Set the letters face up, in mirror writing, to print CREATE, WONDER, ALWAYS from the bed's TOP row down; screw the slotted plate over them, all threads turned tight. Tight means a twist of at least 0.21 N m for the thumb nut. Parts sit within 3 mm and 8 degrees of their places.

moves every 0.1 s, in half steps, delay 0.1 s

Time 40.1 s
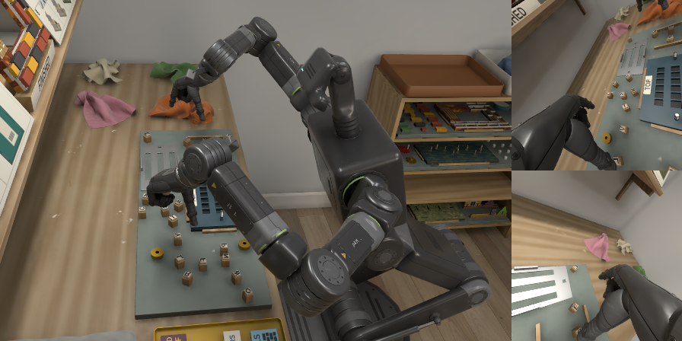C535 R468686580500600500417500556072t515488623i516606624m506544575r490540567l478539560e518649639 L474686468500600500582500443072t515512623i515395624m506456575r490460566l479461560e547670407

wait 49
L501498504t500496501i500510502
L500498510500502500500t500490502i500516502
L499498518500504500500t500489501i500516501
L498498524500506500500t500487500i500512500
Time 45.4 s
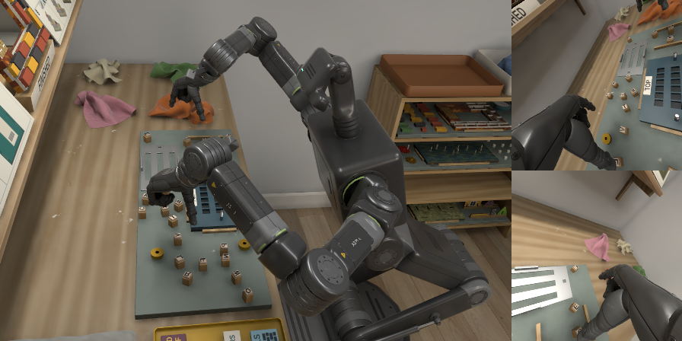C535 R468686580500600500417500556072t515488623i516606624m506544575r490540567l478539560e518649639 L474686469500600500582500443063t515508624i515404626m506456575r490460566l479461560e546670408

L499500530500506500500t500490500i500511500
L498506532500508500500t500489500i500512500
L496512534500508500500t500488500i500512500
L496518534500508500500t500489500i500510500
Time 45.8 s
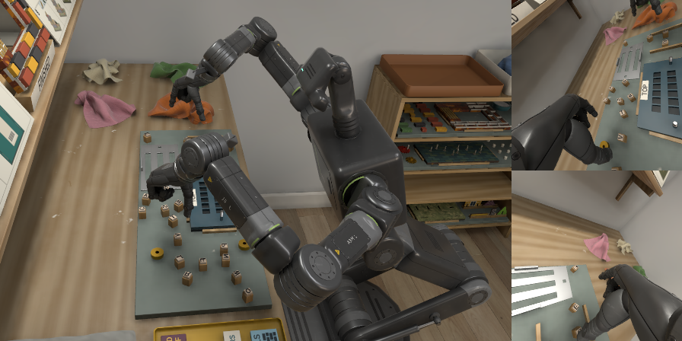C535 R468686580500600500417500556072t515488623i516606624m506544575r490540567l478539560e518649639 L473686475500600500580500440041t515494625i515419626m506456575r490460566l479461560e543670410

L496520534500508500500t500490500i500505500
L498522534500508500500t500491500i500504500
L498522534500508500500t500498500i500506499m500500499r500500499l500500499
L498524534500508502500t501486497i502519495m500500497r500500498l500500498
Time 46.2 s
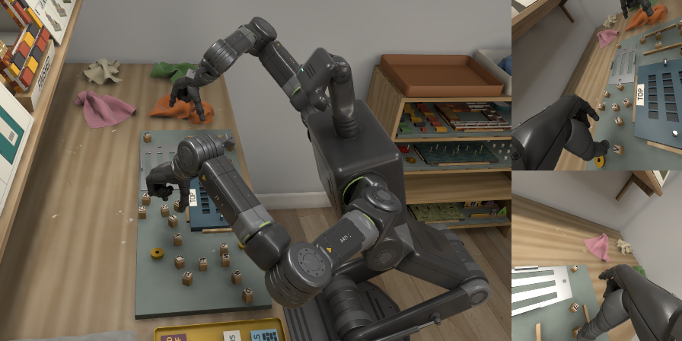C535 R468686580500600500417500556072t515488623i516606624m506544575r490540567l478539560e518649639 L472691482501600500576499435024t515481625i515428626m506456575r490460566l479461560e539671412

L497524530500506502500t500497500i499500500m501500500r500499500l500499500e486506512
L497528526500506500500t500490498i500505499m501500500r500500499l500500499e488508508
L498536520502504500500t499504501i498490502m500500502r500500501l500500501e491512506
L500544514502504500500
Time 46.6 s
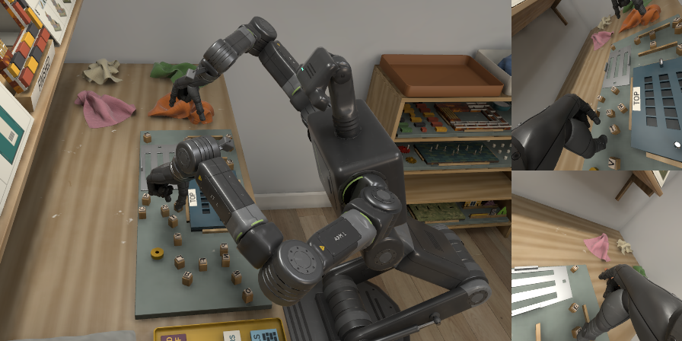C535 R468686580500600500417500556072t515488623i516606624m506544575r490540567l478539560e518649639 L471696488500600499573500432013t515474624i516435624m507456574r490460566l479461559e536673415

L501540506
L502536500
L502522498i500499500
hold
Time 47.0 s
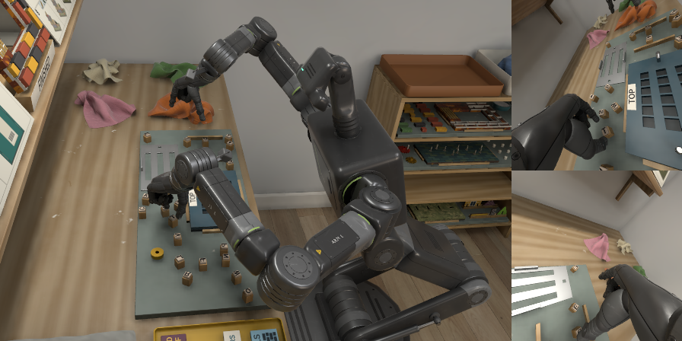C535 R468686580500600500417500556072t515488623i516606624m506544575r490540567l478539560e518649639 L470705490500600500572500430018t515477624i515430625m506456575r490460566l478461560e535677414

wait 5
L502498498
hold
hold
hold
R504536501500506500500t500505501i499495501 L502516500500502500500t500495500i500504500
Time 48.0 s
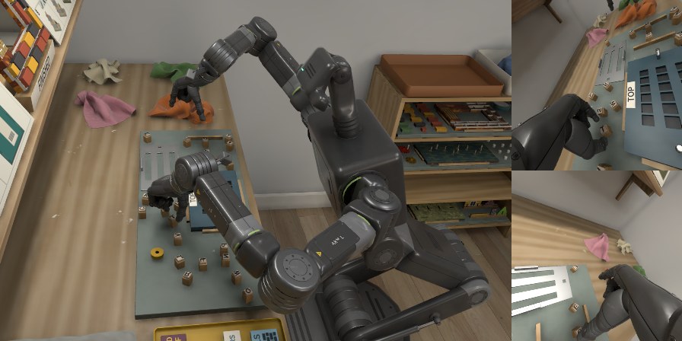C535 R468686580500600500417500556072t515488623i516606624m506544575r490540567l478539560e518649639 L470706490500600500572500430019t515477624i515430625m506456575r490460566l478461560e536678414

R504574501502514500500t500511501i499489501 L502534500
R502600500502518500500t500511501i500489501e476528496 L502536500t500495500i500504500
R502588500500518500500t500513500i500488500e479522492 L500520500t500496500i500504500
R504558501t500512500i500487500 Lt500496500i500504500
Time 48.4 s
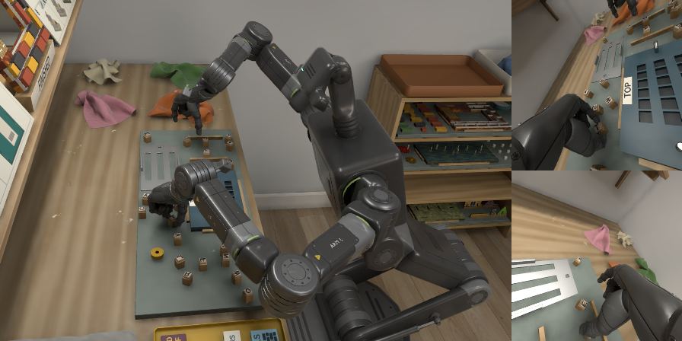C535 R468701580500600501423499564055t515499624i515594625m506544575r490540567l478539560e515652639 L470712490500600500571500430012t515472624i515434625m506456574r490460566l478461560e536680414

Rt500513500i500487500 Lt500496500i500504500
Rt500514500i500487500 Lt500496500i500504500
Rt500512500i500488500 Lt500496500i500504500
Rt500510500i500493500 L502498498t500499500i500501500
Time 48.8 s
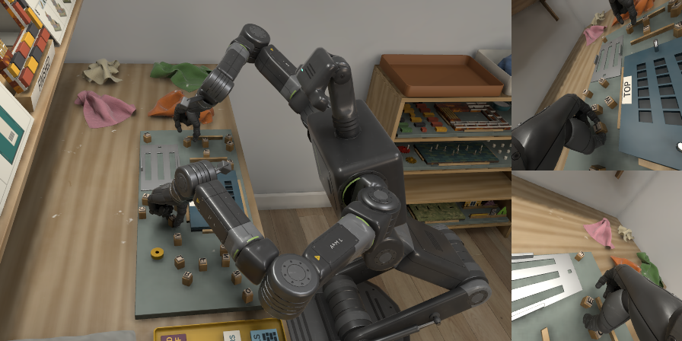C535 R469706580500600500425500566032t515514624i515578625m506544575r490540567l478539560e514654638 L470712490500600500571500430006t515468625i515437626m506456574r490460566l478461560e536681413

Rt500507500i500495500 L502494498t501495498i501506498m500500499r500500499l501500499
Rt500502500i500497500 L502472498t501490497i502510497m500500497r500500497l501500497
Rt500502500 L504448501500498500500t501487496i502512496
Rt500503499i500496499m500500499r500500499 L512436510500486500500m500500497r500500497
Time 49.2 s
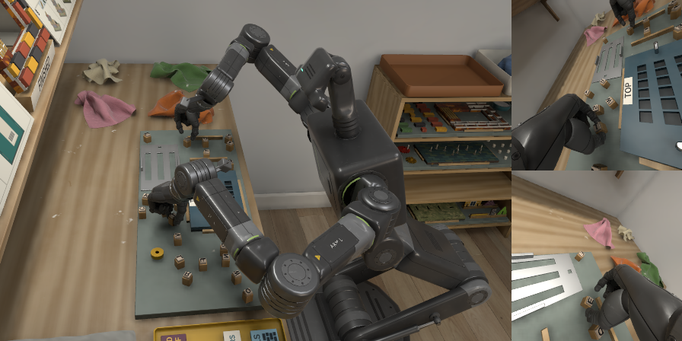C535 R469706580500600500425500566021t515522624i515572625m506544575r490540567l478539560e514654638 L470709489500600500571500430005t515468624i516439625m506456573r490460564l479461558e536680414

Rt500501500i500499500 L525440521500468500500t501487496i501512496m500500497r500500497l501499497e496452511
Rt500503500i500497500 L542452536498444500500i502512496m500500497
Rt500499501i500501501 L555460546498424500500m500500497r500500497
Rm500500501 L564476554500410500500m500500497r500500497l500500498
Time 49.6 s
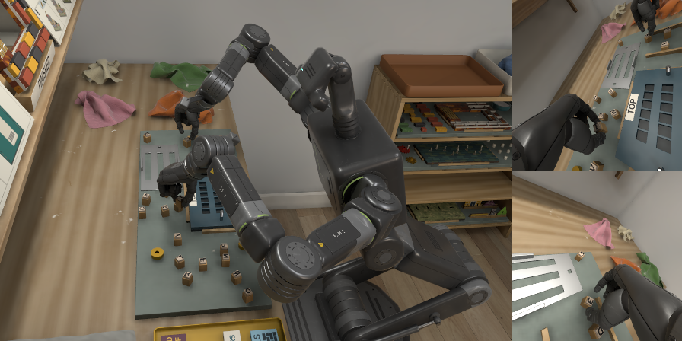C535 R469706580500600500425500566017t515524624i515569625m506544574r490540566l478539560e514654638 L476698495500600500588500452004t515467624i516439625m506456569r490460561l479460555e535671415

Rt500499500 L563490556500406500500
L553508546500422500500m500500497r500499497l500500498e458446576
L539520533500442500500e467464563
R502498498 L524534516500466500500t502488496m500500497l500499498
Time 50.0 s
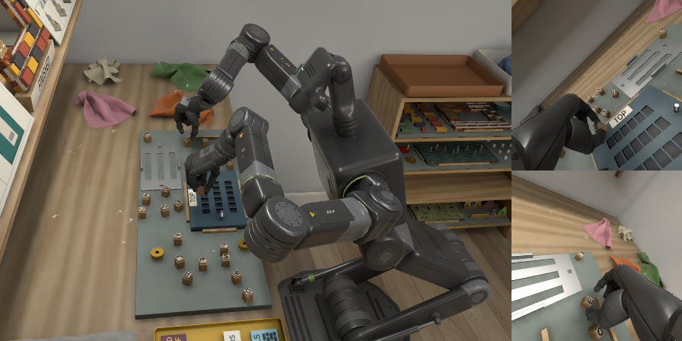C535 R469706581500600500425500566019t515523624i515571626m506543575r490540566l478539560e514654638 L487698505500600500600500507004t515467624i516439625m506456566r490460558l479460553e528658427

L511542506
L504540501m500499498r499499499l500499499
L502532498
L502516500
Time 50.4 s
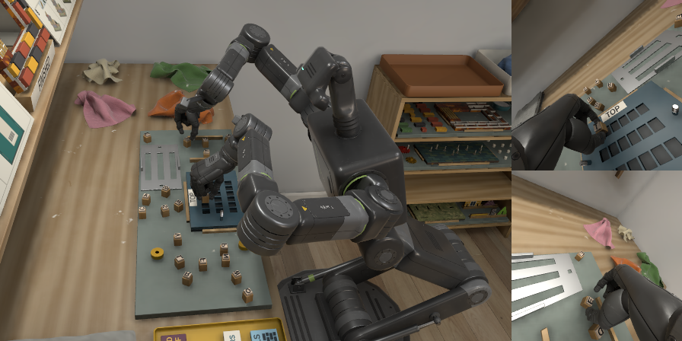C535 R469706580500600500425500566019t515523624i515571626m506543575r490540566l478539560e514654638 L489706506500600500598500518005t515467624i516439625m507455563r490459557l478459551e525659432

Lr500498499l500499500
L502498498
hold
hold
hold
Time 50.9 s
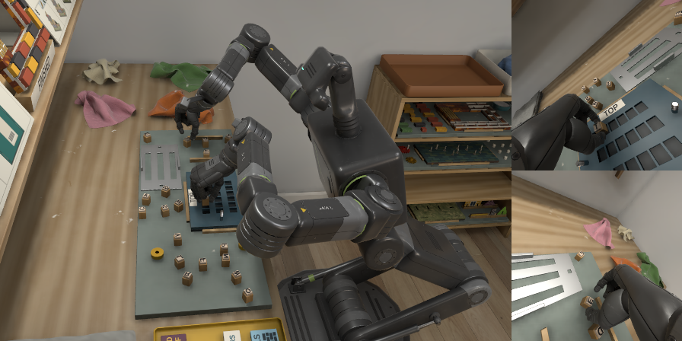C535 R469706580500600500425500566019t515523624i515571626m506543575r490540566l478539560e514654638 L489707506500600500599500517005t515467624i516439625m507455563r490457556l478458551e524660432

L502500498
L504500499502498500500
L504502499
L502504498
L502506498
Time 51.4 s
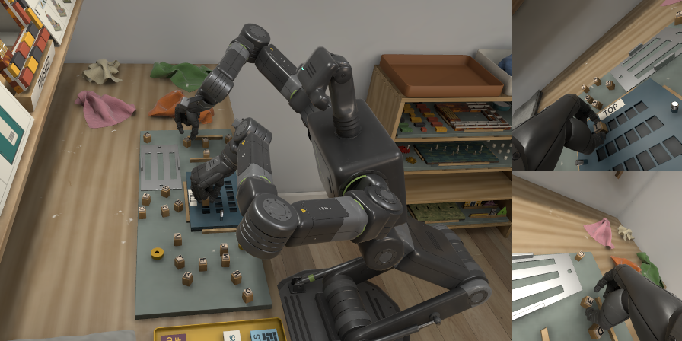C535 R469706580500600500425500566019t515523624i515571626m506543575r490540566l478539560e514654638 L489708506500600500598500518005t515467624i516439625m507455563r490457556l478458551e524661432

L502506498
L502504500
hold
hold
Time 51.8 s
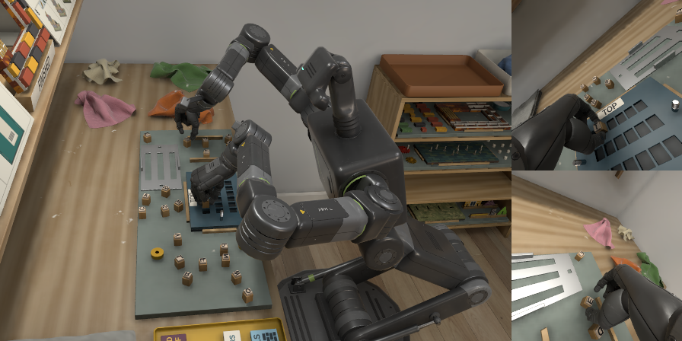C535 R469706580500600500425500566019t515523624i515571626m506543575r490540566l478539560e514654638 L489709506500600500598500518005t515467624i516439625m507455563r490457556l478458551e524662432

hold
R502518498500502500500t500505500i500494500 L502498498t501494498i501506498
R504534499 L502500498t499500500i500501500
R504534499t500505500i500494500 Lt500501500i500499500
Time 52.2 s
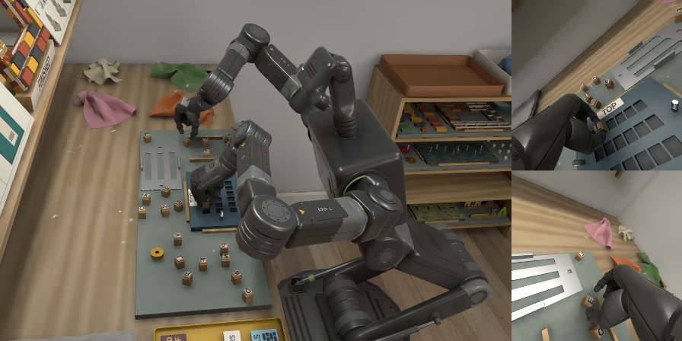C535 R469707580500600500425500567018t515524624i515570626m506543575r490540566l478539560e513654638 L489709506500600500598500518005t515467624i516439625m507455563r490457556l478458551e524662432

R502516498t500504500i500493500 L502496498t500502500i500499500
R502506498t499504500i500494500 L502492498t500502500i500498500
Rt500504500i501493500 L502486498t500502500i500497500
Rt500499500 L502472498t500506500i499493500m500502503r500502504l501502502
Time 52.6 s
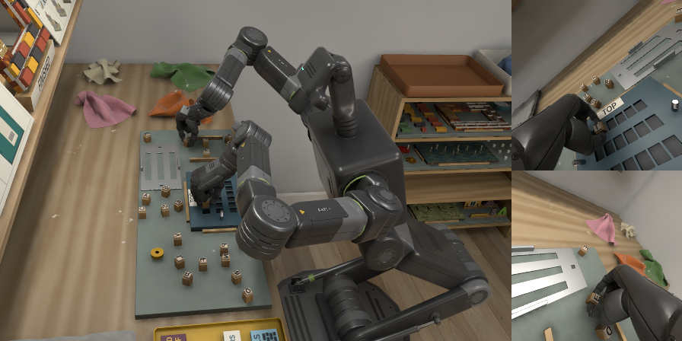C535 R469712580500600500426500567008t515530624i515561626m506544575r490540566l478539560e512657638 L489709506500600500598500518008t515469624i516437625m507455563r490457556l478458551e524662432

Rt501505499i501493498m500500499 L500456500500502500500t500506500m500501504r500501504l500501503
Rt501510497i501490496m500500497r500500497l501501498 L492448501500514500500t500505500m500500506r500502507l501502506e513476496
R502492498t502515496i502488495l501501497 L482450501500528500500t500503500m500500506l500501504
R502470498m500500497r500500497 L465468500500550500500m500500507r500500504
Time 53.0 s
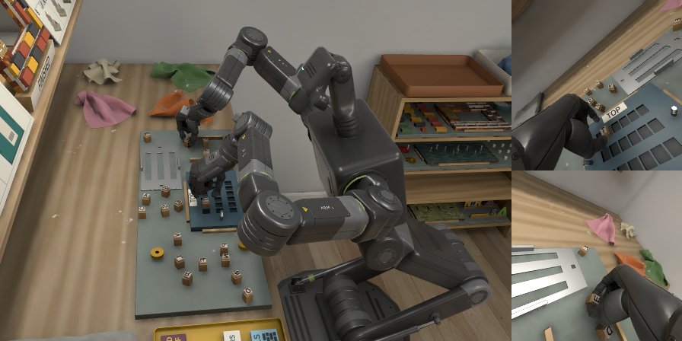C535 R469712580500600500426500567007t515529625i516558626m506544574r490540565l478539559e512657638 L489702507500600500599500515017t515475624i515430625m507456567r490459560l478460554e525658431

R503446496500498500500t501515496i502487496m500500497r500500497l501501498 L451484502500570500500r500500502l500500502
R504438489500488500500m500500497r500500497l501501498e511474496 L441498502500586500500m500500502r500500502
R508442477500476500500m500500497l500500498 L435500503502596500500m500500501
R513452462500458500500m500500497r500500497l500500498 L432500504502598502500r500500502l501500501
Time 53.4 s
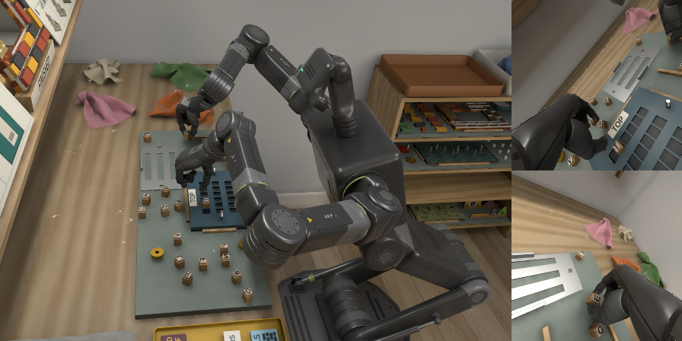C535 R469704580500600500424500565005t515531624i516559626m507544570r490540561l479540556e514654638 L479698507501600499596499471018t515477624i515430625m507456573r490459564l478460558e528663426

R518462446500440500500 L432500504502596502500
R520474434500426502500m500500497r500501497l500501498 L434500505502596502500l500500501
R523486429500418502500e506504509 L434498505502596500500
R523496425500414500500t502514496m500500497l500501498e503508509 L438504505502592502500
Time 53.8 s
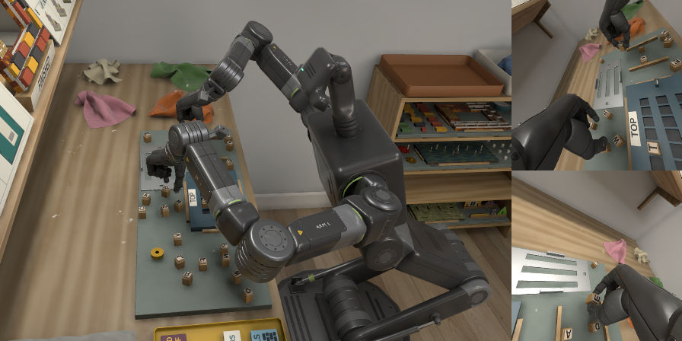C535 R472697570500600500405500531005t515531624i516559626m507544567r490540559l478540553e515652639 L466698508501600500557499418018t515477624i515430625m507457574r490459566l479460559e523674429

R524498421500410500500e495514503 L442512506500584502500l501501501
R524498419498410500500m500501498r500501499l500501498e488520500 L453526502500570502500
R525498415498406500500e483520495 L463536502500554502500
R525498415498404500500e476520486 L478536498500536502500
